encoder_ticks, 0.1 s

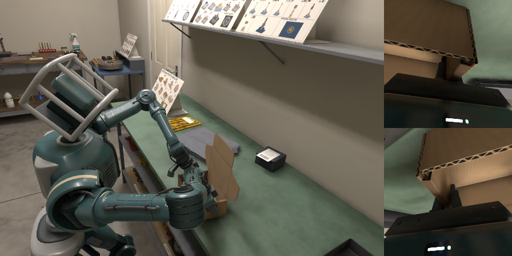R joints 112 37 -125 113 68 -59 86, 506 -162 43, 47 -2 -88, 5 100 0, 13. L joints 110 17 -124 103 -108 55 -88, 513 46 27, 46 -4 -89, 5 100 -2, 9. Torso joints 350. Base. Camera 137 -808 781, 33 83 -45, 94 -35 4
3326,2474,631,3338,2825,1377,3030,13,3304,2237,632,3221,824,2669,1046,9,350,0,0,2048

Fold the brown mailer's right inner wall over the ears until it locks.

3327,2472,630,3334,2828,1371,3030,9,3300,2236,627,3223,810,2666,1051,0,350,0,0,2048
